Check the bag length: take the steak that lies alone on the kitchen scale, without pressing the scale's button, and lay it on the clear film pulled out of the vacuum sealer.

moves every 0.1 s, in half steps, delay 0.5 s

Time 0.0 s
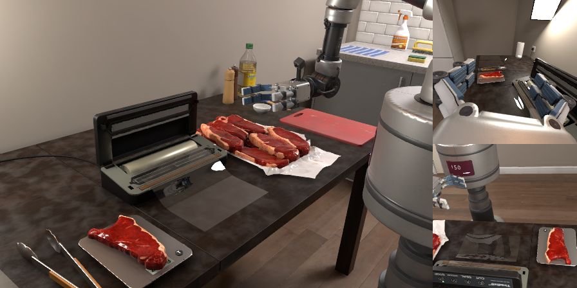C524 R536582503416507446447515584120e597496525

hold
R496502494499500496500
R488504487500502489500
R478506473503502480500
R469510461504502472500
R463512455506502466500
R459514449507502464500
R456514446511502464500
R453514442514502462500
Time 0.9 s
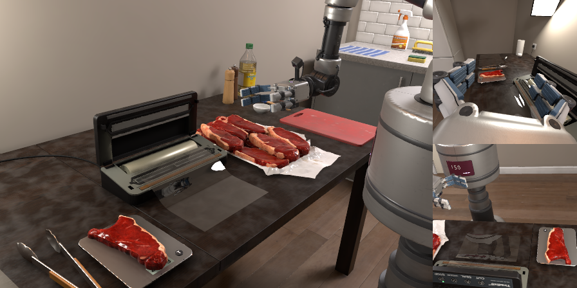C524 R535582502416511447449518584120e596495524

R451516442516502463500
R450516439517504466500
R448518438519506466500
R445518435520506469500
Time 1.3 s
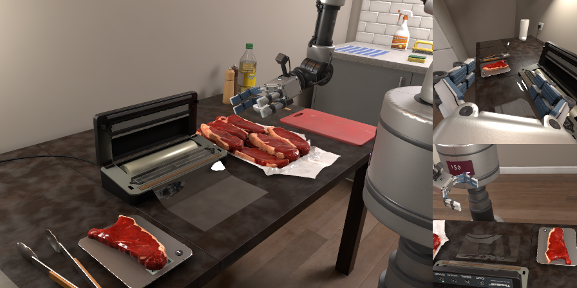C524 R528584493420530448454525585120e589484515

R440520431522510470500
R439522429523514472500
R437524428523518472500
R435526427520520475500
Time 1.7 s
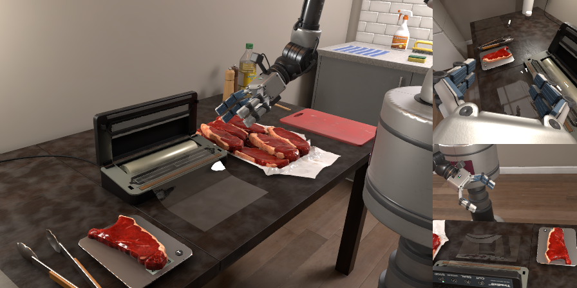C524 R517588480431557456464526590120e579473497

R432526429518524479500
R436528430518528481500
R437528432516532485500
R438528437513534488500
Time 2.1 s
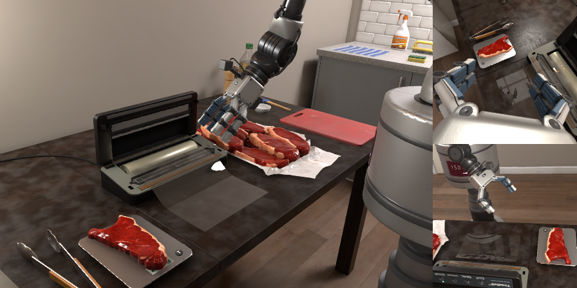C524 R505593465443577471477518595120e571468476

R440532442510534489500
R440532448507536492500
R442534453505536493500
R446534457504536495500
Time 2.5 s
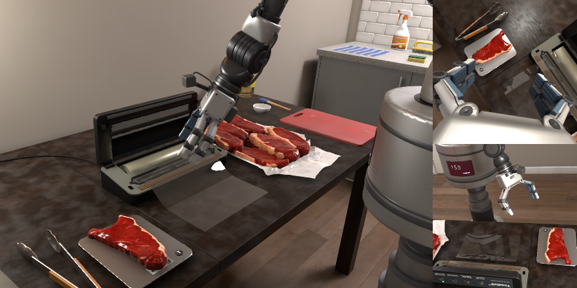C524 R491598450452587492497508600120e564470456

R452540463501538496500
R455542471500538500500
R464542481498534499500
R472538490498528499500
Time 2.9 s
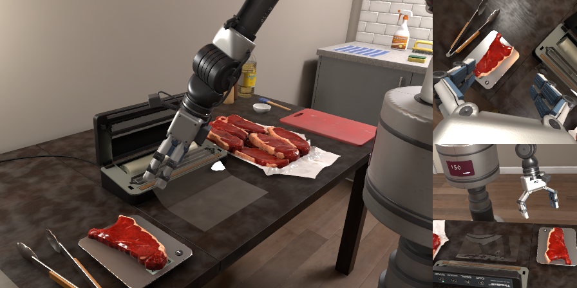C524 R479605438459591509523501597120e558481441

R482532498496520499500
R489522502497514501500
R494512504497508501500
hold
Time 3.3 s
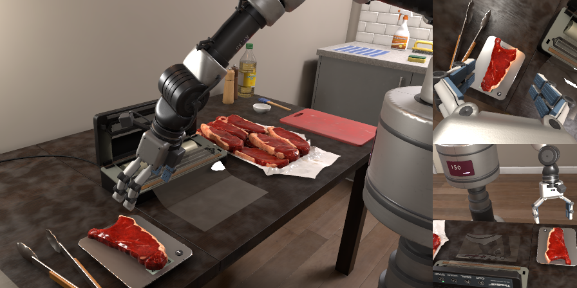C524 R470613431466592520548499588120e552498432

R500500500500500500500
R500500500
hold
hold
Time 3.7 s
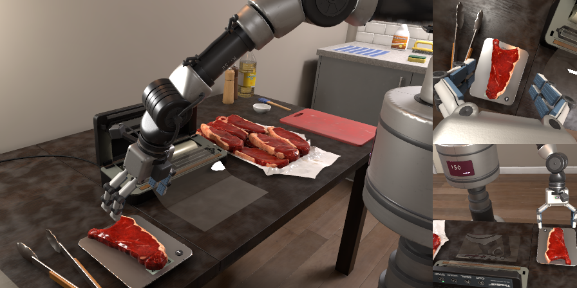C524 R466619430470593522559500580120e550511430

R500502500
R500512500e500512500
R500528500e500528500
R502540501e500538500
R500534500e500534500
R500518500
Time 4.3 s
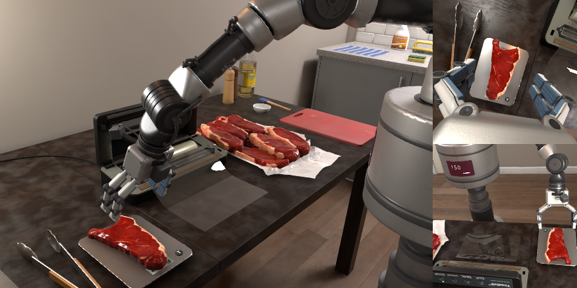C524 R466620430470593523560500580120e550512430

hold
hold
hold
hold
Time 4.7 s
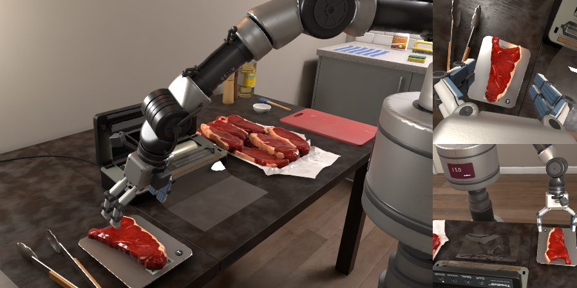C524 R466625430470593523560500580120e550517430

hold
R496514501500502500487
R492530504
R490548505
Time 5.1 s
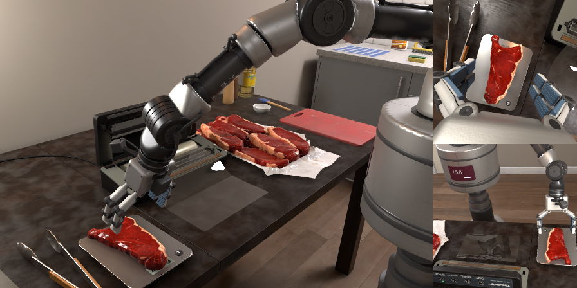C524 R466627430470593523560500580120e550519430

R486550508500502500500
R486548508
R489538507498502499488
R492526505
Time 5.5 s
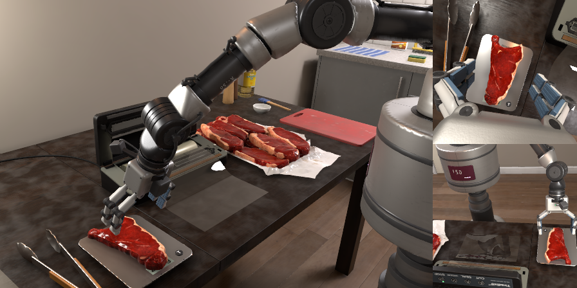C524 R466629430470593523561500579119e550520430

R494516504500500500460
R495510502501498503465
R498506499
R498502499500500500500
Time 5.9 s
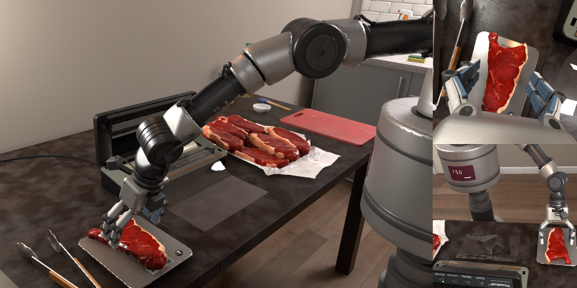C524 R463639432471593523562500578106e550534431

R500504500
hold
hold
R502496501
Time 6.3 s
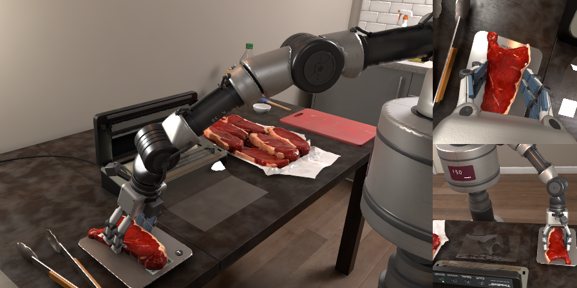C524 R462642432471593523562500578080e550541432

R502484501
R501468503
R503452503
R505440504
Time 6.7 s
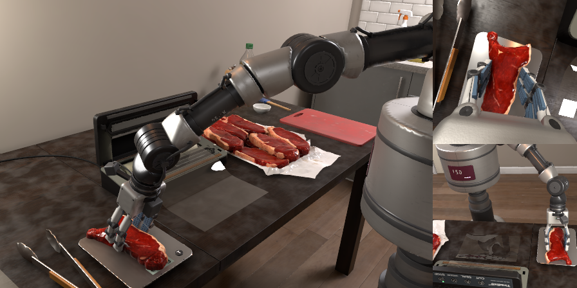C524 R462641432471593523562500579065e550541432

R508436507
R509446510
R507462509
R506482506
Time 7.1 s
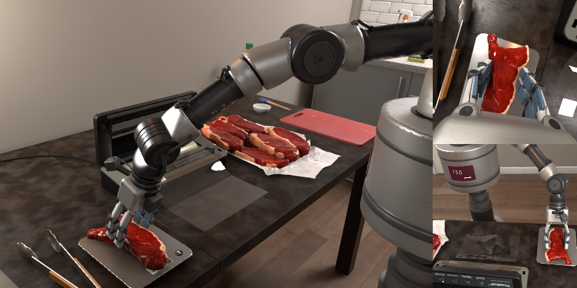C524 R462637432471593523562500579064e550537432

hold
hold
hold
R501498498
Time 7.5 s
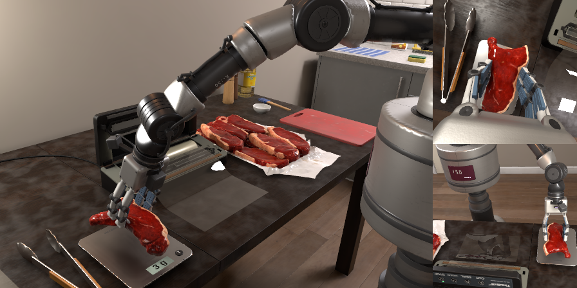C524 R464626434471593523562500579064e549522432

hold
R508496507500506500500
R517494519500512500500
R531494532498522499500
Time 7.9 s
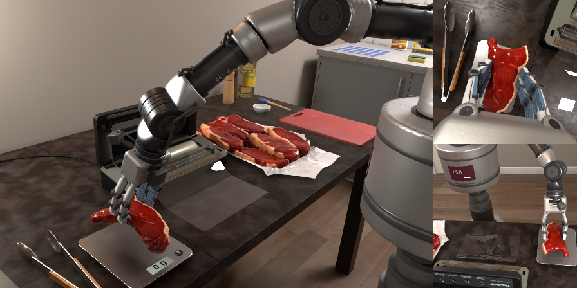C524 R464625435471593523562500578064e550519433

R544492544498530499500
R553494553499536497500
R554492556501538498500
R556494557501540498500
R558496557498540499500
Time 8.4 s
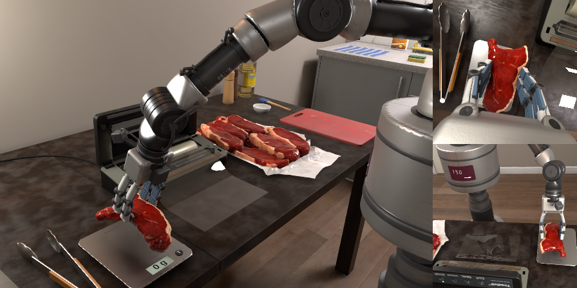C524 R466624436472593524565500576064e550518433

R558498557498540499500
R556498557499540497500
R555500554501540498500
R556502557501540498500
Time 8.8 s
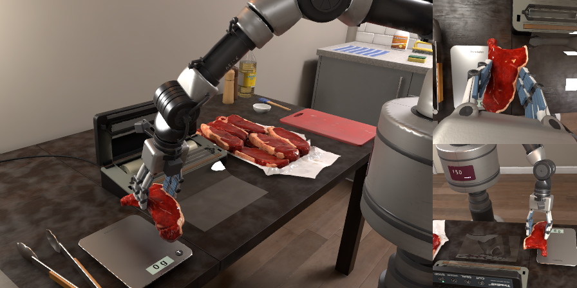C524 R477623448480593530583500555064e550510437

R558504557498538499500
R556504557498538499500
R556508557498540499500
R557510555501540498500
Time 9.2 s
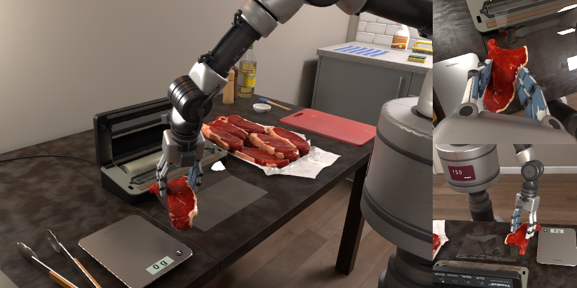C524 R487623458488594533594500533064e551504442

R555514554500540500500
R553516553498538499500
R552524551498538499500
R547530547500538500500
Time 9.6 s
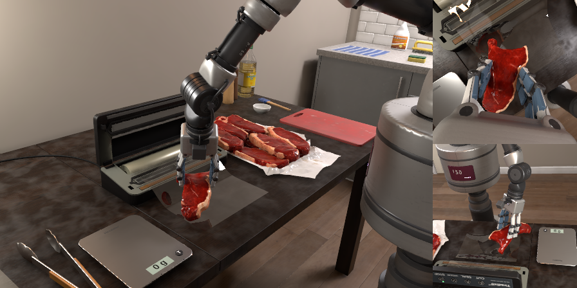C524 R500624472499594534600500502064e552500449

R538540537500534500500
R523546525500526500500
R512548515500514500500
R506548506500506500500
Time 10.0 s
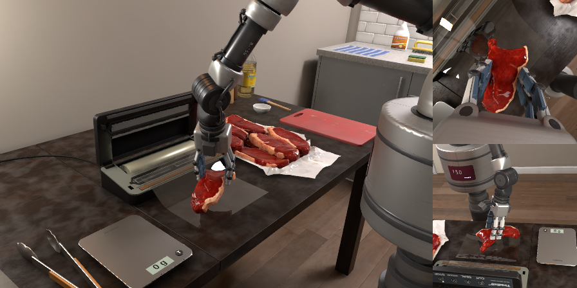C524 R510627482508594532597500476064e553500457

R503542503
R501532503
R501518503
hold
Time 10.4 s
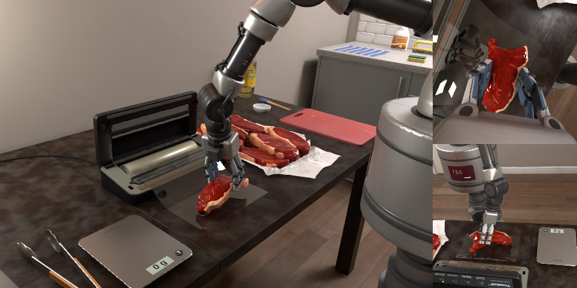C524 R518637490516595529588500453064e552506464

R502502501
hold
hold
R500502500500500500527
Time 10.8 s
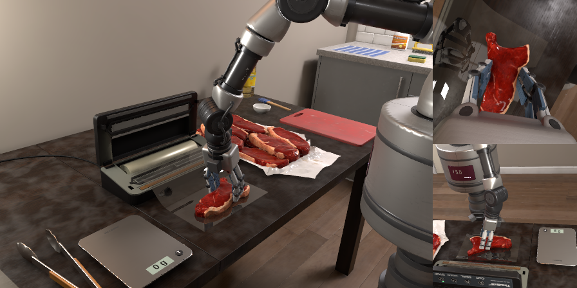C524 R518645491516594529588500452064e550513465

hold
hold
hold
hold
hold
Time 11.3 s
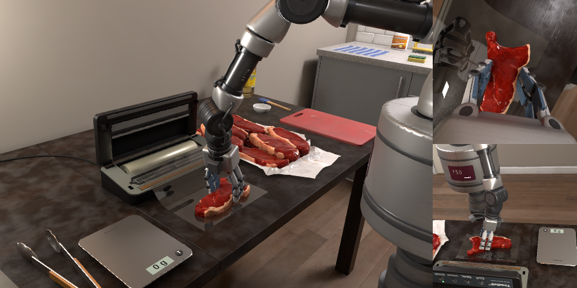C524 R519645491516594529588500452064e550514465

R500498500500500500516
R501488498
R499470497500500500528
R496446494
